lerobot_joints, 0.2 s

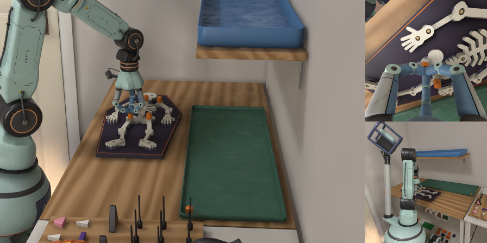R joints -36 -7 124 -10 53 11, 296 185 53, 0 0 -100, 87 49 0, 0, tips 0 -8 132, 6 3 132, -6 4 132. Torso joints 28. Base. Camera 566 -1541 745, -5 92 -38, 100 6 1
{"j1.pos": -35.5, "j2.pos": -7.1, "j3.pos": 123.6, "j4.pos": -9.8, "j5.pos": 52.6, "j6.pos": 11.3, "grip.pos": 0, "thumb_x.pos": 0.0, "thumb_y.pos": -8.2, "thumb_z.pos": 131.9, "index_x.pos": 5.9, "index_y.pos": 3.1, "index_z.pos": 132.2, "middle_x.pos": -6.3, "middle_y.pos": 3.8, "middle_z.pos": 132.0, "t1.pos": 28.3, "forward.pos": 0.0, "left.pos": 0.0, "turn_left.pos": 0.0}

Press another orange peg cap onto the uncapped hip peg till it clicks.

{"j1.pos": -35.0, "j2.pos": -5.4, "j3.pos": 124.7, "j4.pos": -10.1, "j5.pos": 50.1, "j6.pos": 11.3, "grip.pos": 0, "thumb_x.pos": 0.0, "thumb_y.pos": -6.7, "thumb_z.pos": 131.4, "index_x.pos": 1.3, "index_y.pos": 0.5, "index_z.pos": 131.4, "middle_x.pos": -3.0, "middle_y.pos": 1.9, "middle_z.pos": 130.9, "t1.pos": 27.9, "forward.pos": 0.0, "left.pos": 0.0, "turn_left.pos": 0.0}
